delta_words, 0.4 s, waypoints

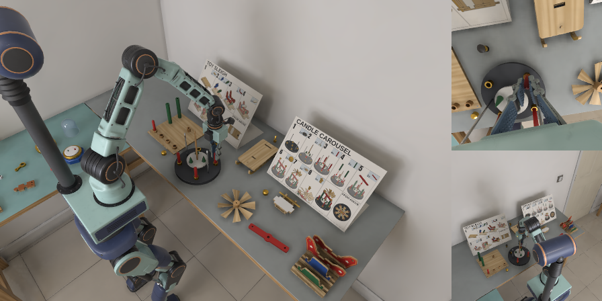R -41 1060 975, -1 100 0, 74 0 -67, 12. Base. Camera 1148, 0 73 69, 100 0 0

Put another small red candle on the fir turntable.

R right 0 open 14
